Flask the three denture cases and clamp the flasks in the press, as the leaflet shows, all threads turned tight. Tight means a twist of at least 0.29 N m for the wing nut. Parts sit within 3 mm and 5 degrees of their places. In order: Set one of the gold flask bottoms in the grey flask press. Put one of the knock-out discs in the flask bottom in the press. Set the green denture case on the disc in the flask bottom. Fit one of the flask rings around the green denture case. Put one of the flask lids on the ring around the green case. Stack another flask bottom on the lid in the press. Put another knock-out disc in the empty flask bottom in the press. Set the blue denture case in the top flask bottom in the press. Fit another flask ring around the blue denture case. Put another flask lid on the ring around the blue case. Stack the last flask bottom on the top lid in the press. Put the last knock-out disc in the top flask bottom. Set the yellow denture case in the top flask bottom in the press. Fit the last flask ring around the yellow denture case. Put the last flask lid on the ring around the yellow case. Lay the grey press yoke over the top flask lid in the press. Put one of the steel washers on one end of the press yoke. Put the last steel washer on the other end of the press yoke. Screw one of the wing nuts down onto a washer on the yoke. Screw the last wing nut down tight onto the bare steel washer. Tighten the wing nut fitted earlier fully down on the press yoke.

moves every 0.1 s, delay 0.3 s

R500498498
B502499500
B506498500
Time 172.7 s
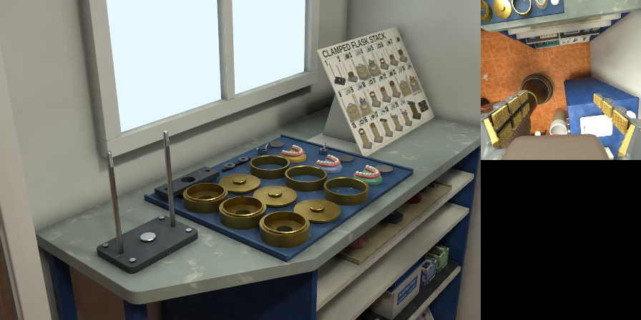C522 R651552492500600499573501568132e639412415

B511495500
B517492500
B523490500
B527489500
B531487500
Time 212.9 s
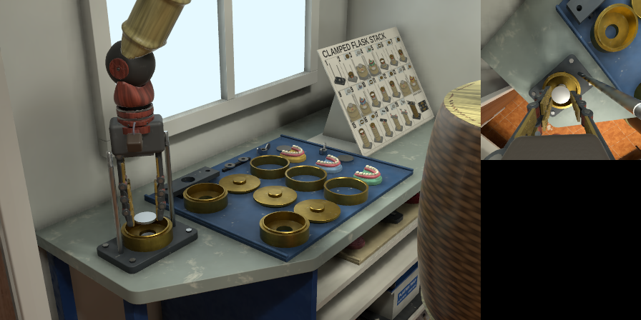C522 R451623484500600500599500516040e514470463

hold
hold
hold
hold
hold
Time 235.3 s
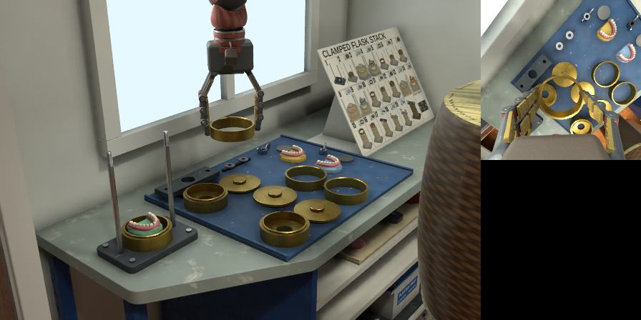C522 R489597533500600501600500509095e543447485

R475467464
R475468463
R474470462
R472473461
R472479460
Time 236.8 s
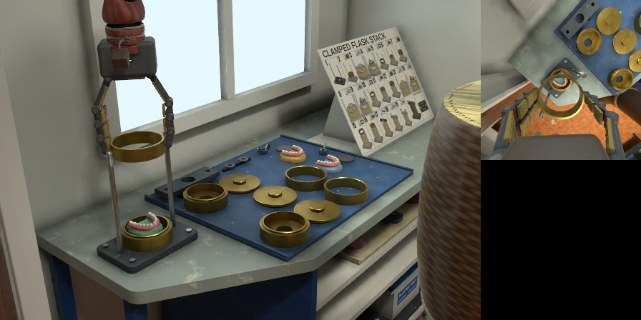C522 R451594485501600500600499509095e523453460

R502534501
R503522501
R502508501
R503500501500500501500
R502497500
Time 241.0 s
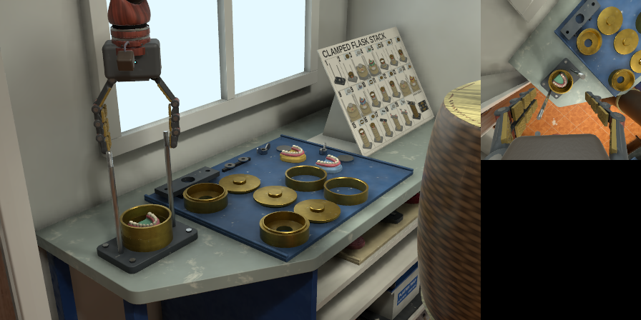C522 R453584486499600501600501509104e529444459

R530496543500499500460
R530502542500499500462
R530509541
R528518538501499499500
R524527534
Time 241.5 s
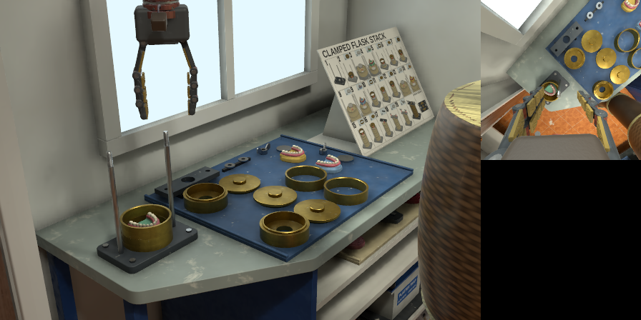C522 R467578505499600499599501511064e538438468

R522533531501499500500
R522536530501498500500
R522536529
R522536529501499500500
R522536530
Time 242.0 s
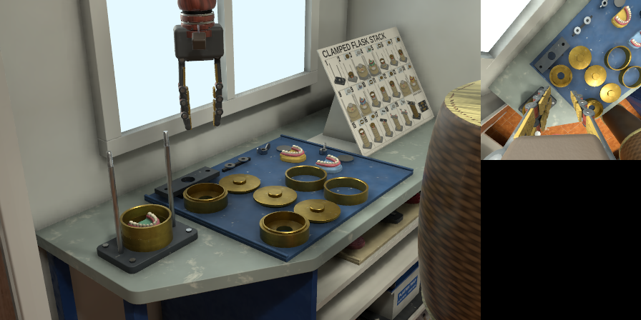C522 R480593523500600500599500513044e539447480

R522536530500499500500
R520535528
R518535525501499501500
R514530519
R509521510501499500500
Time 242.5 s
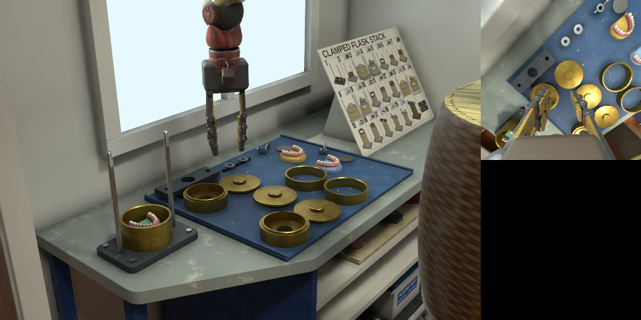C522 R491613539500600499599500515044e540461494

R504511504
hold
hold
R501498500
hold
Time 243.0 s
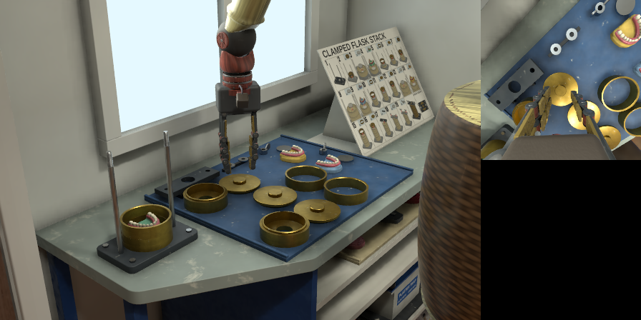C522 R495624544500600500599500516044e540469500

hold
hold
hold
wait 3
R502498499
hold
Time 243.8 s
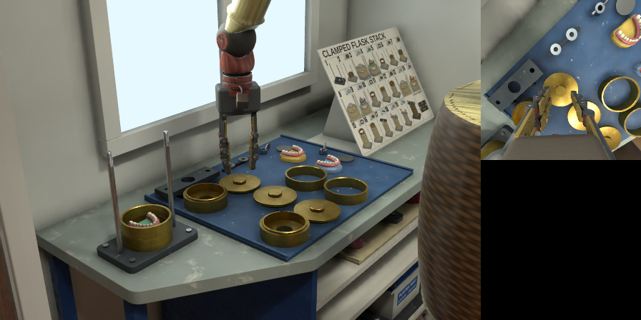C522 R495624544500600500599500516044e540469500

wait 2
R501507500
R501516500
R501518499
R500513500
R501506500
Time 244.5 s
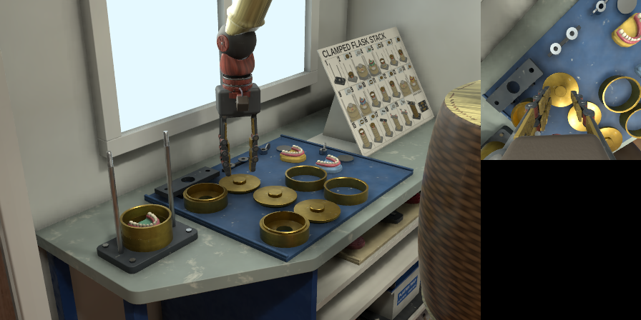C522 R496628544500600500599500516044e539472500

Re496503504
hold
R502498500500500501460
R502498500500500501460
R501498500500500500460
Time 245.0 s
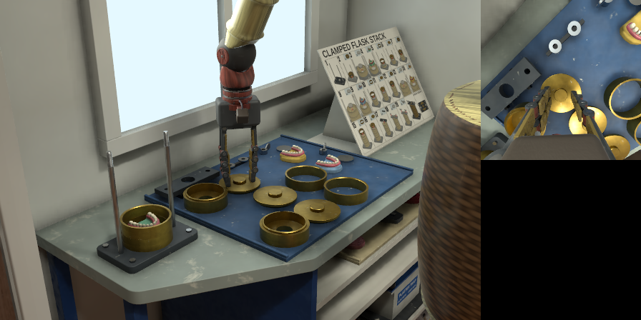C522 R495632544500600500599500516044e538475501

hold
R501499500500500500460
hold
hold
hold
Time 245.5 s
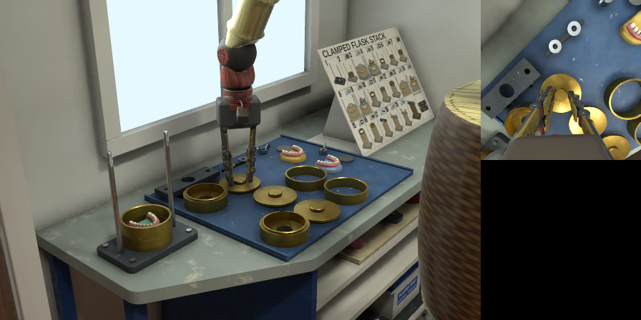C522 R495632544500600500599500516030e538475501

R502497499
R502490499
R502480499
R499463500
R498450496
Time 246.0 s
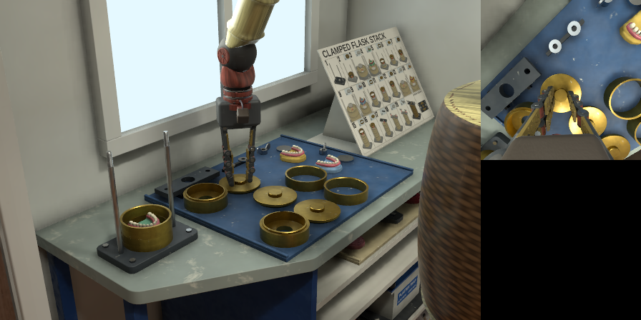C522 R496631544500600499599500516030e538474501

R493445488
R488448480
R483453473
R479456470
R478456469
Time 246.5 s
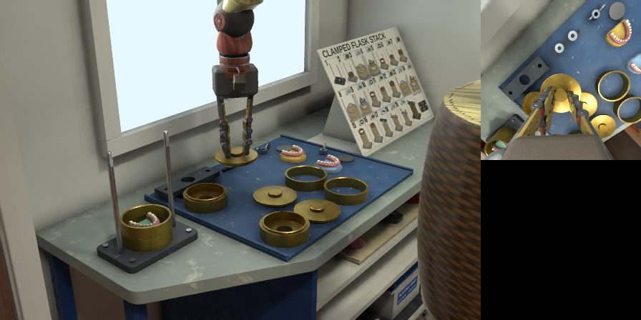C522 R492609539500600500599500516030e541457493

R479456469
R480456469
R481457468
R479457468
R477461466
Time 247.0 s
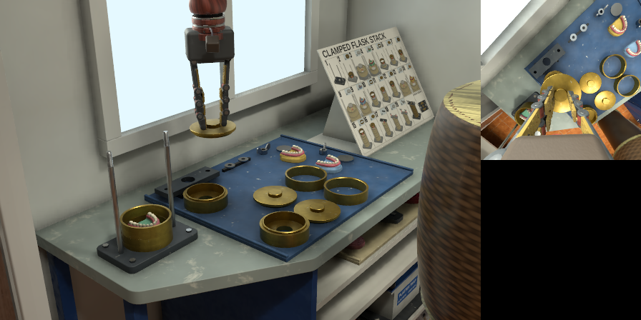C522 R480587523500600500599500516030e541442479

R474471461
R471481458
R470490456
R471497456
R474507460
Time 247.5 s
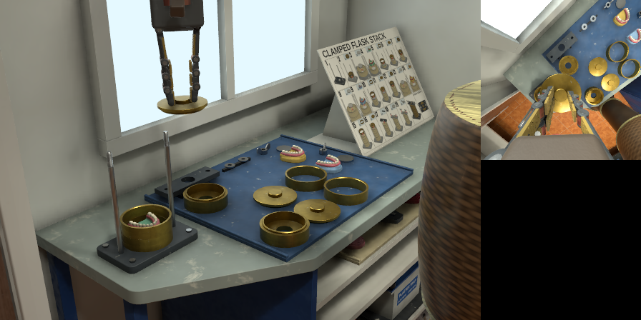C522 R466571504500600500599500516030e540435466

R478517467
R488533480
R496545492
R501552499
R501551502
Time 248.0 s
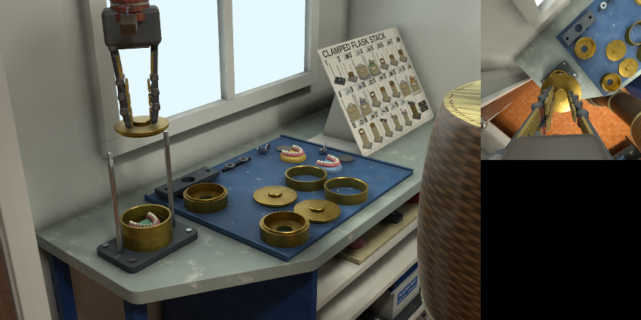C522 R452580485501600501599499516030e529442458

R502549501
R502545500
R502534500
R502520501
R502507502
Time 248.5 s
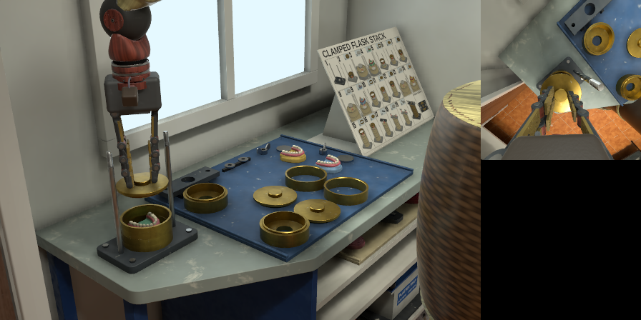C522 R452609484501600500599499516030e519460461

hold
hold
hold
R502501499
R502504499
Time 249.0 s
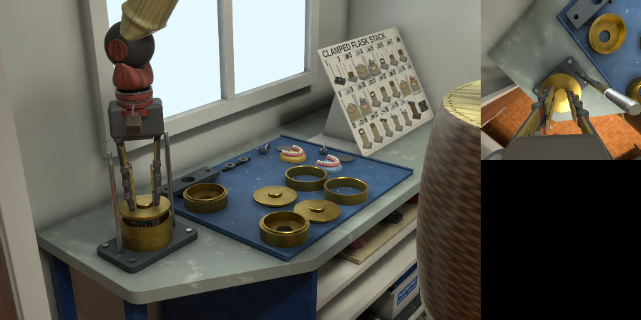C522 R452615485500600500599500516030e517464462

R502505499
R501503500
R502502500
R502501500
R502499500
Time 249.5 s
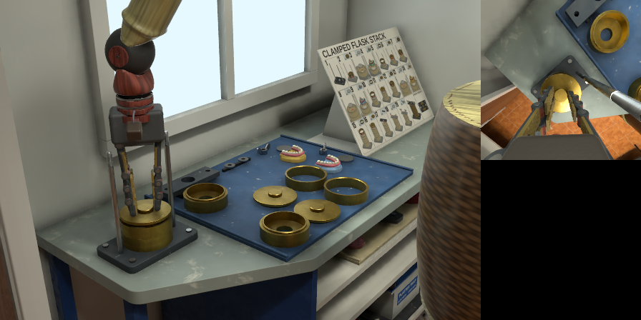C522 R452618485500600500599500516030e516467462

hold
hold
R501500500500500500510
hold
hold
hold
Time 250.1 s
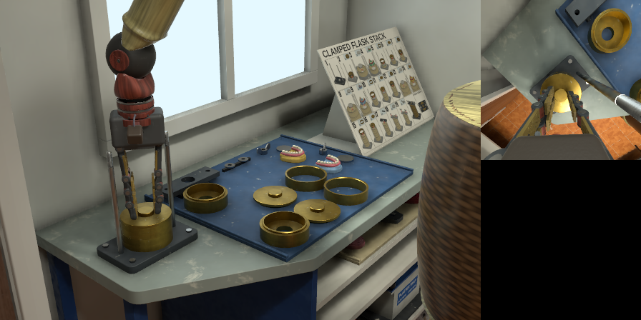C522 R452619485500600500599500516030e516468463

hold
hold
R504494500
R504485500
R502471500
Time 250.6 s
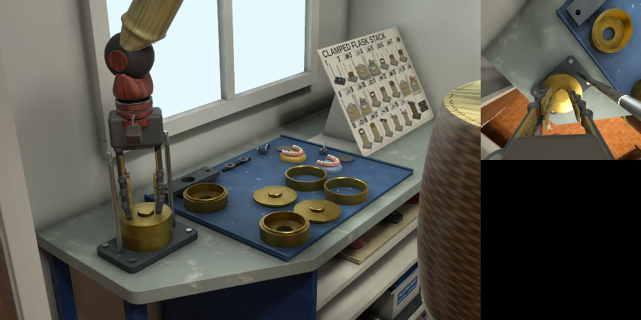C522 R451619485500600500599500516040e516468463

R501457500
R502448499
R502443500
R504443500500500500540
R506445501500500500540
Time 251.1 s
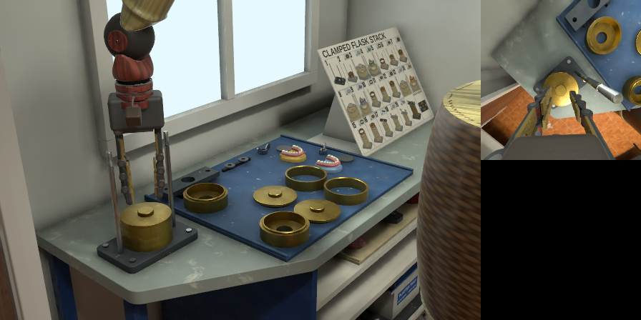C522 R452606485500600500599500516040e521456461

R518455502499500499540
R535470503499500499540
R548487504500500499540
R553501504500500499540
R551515504500500499540
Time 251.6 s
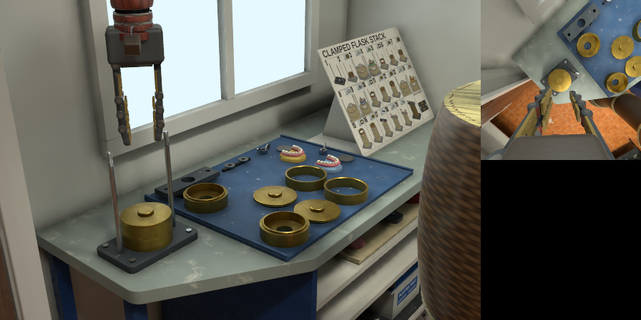C522 R457579485499600500599501516041e535438458

R546528504500500500540
R541535504500500499538
R538537504
R538538504
R540538503
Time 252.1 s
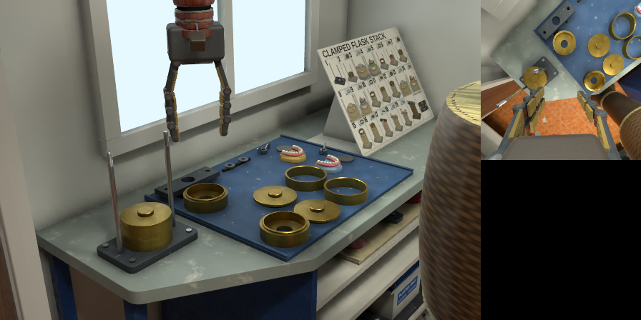C522 R483586486499600500599501516080e543434460

R540538503
R540538503
R537538503
R534538503
R527532502
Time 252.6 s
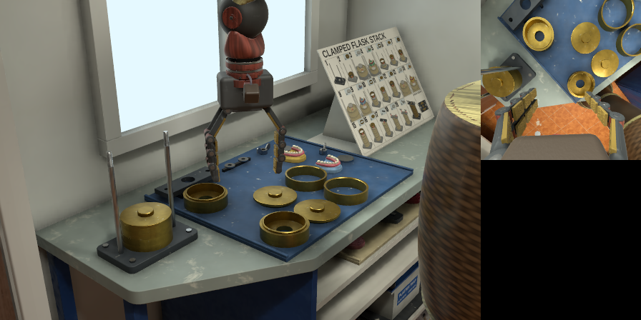C522 R503608487500600500599500516107e541444468

R517524501
R508513500
R503504500
R501499500
hold
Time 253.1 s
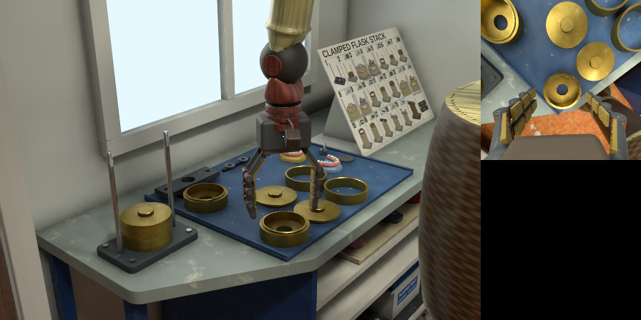C522 R517626488500600500599500516107e539455474

hold
R501507501
R501514501
R501516500
R501511500
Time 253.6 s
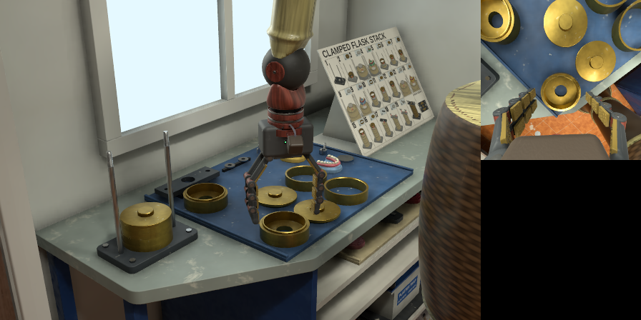C522 R517626488500600500599500516107e538456475

R502506500
hold
hold
R501498500500500501460
R501498500500500501460
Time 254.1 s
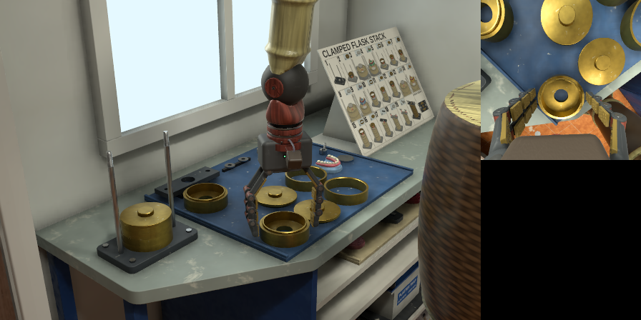C522 R517633488500600500599500516107e536461476

R501498500500500500460
hold
R501499500500500500460
R501499500500500500460
R501499500500500500490
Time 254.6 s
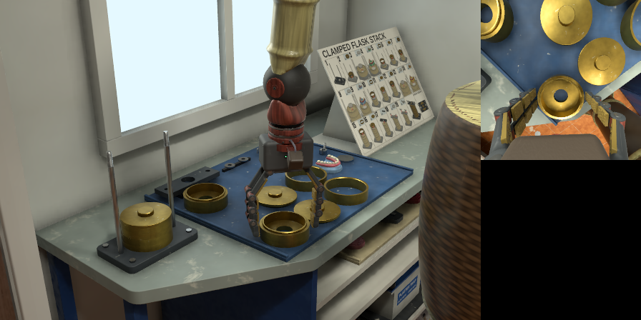C522 R517633488500600500599500516099e536461476

R501499500500500501490
R501497500500500501490
R501491500
R500481500
R495465499
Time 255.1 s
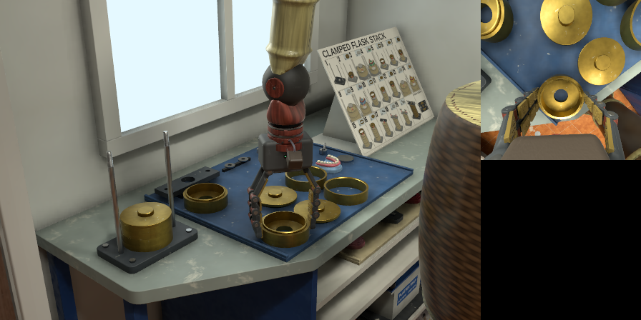C522 R517633488500600500599500516093e536461477

R488451499
R479449498
R471451497
R466454497
R464454498500500500500
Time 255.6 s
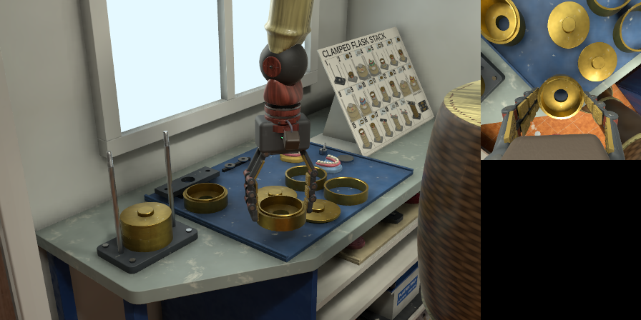C522 R513619488499600500599501516093e541447470

R465455498
R466454498
R466454497
R466455497
R465456497
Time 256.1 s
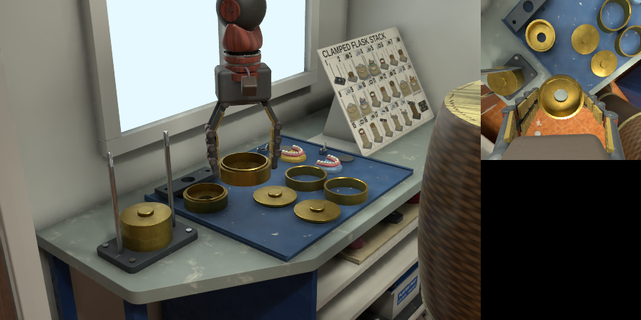C522 R494596487500600500599500516093e544435462

R462459497
R457469497
R453481496
R452495496
R455507496
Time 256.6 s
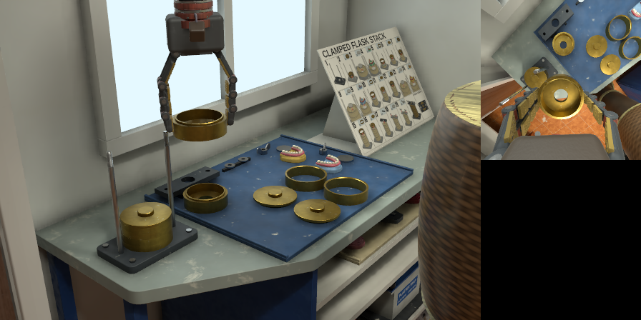C522 R474575486500600500599500516093e542431457

R471525497
R487539499
R499548500
R502548501
R503547501
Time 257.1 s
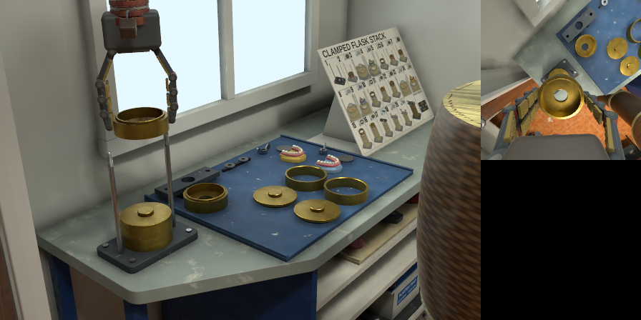C522 R452582485501600500599499516093e528445459

R503544500
R502532500
R502519500
R503506500
hold
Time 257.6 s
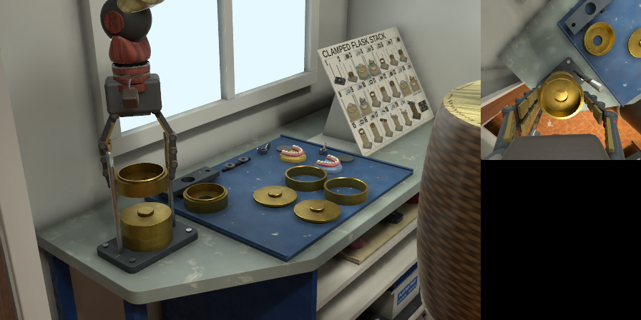C522 R451609485500600500599500516093e519461462

hold
hold
R501496501
hold
hold
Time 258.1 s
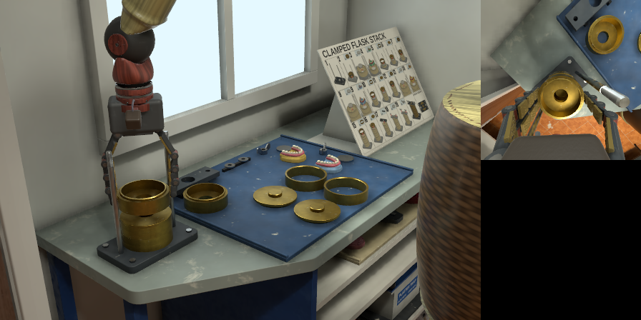C522 R452613485500600500599500516093e518463462

hold
hold
hold
hold
hold
hold
